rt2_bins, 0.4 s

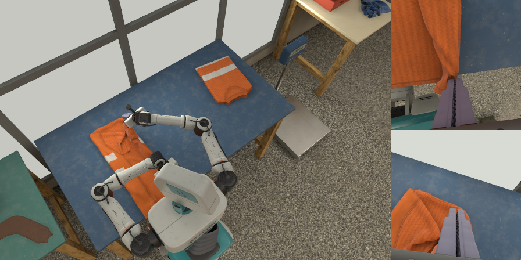R 727 -66 190, 71 17 -68, 22 -97 -1, 2. L 255 -90 86, -30 -21 -93, 12 -98 18, 2. Base. Camera -229 217 1684, 37 -32 -87, -62 -79 3

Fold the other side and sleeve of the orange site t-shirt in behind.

0 127 80 134 127 131 119 255 128 109 130 132 134 139 252 128 128 128
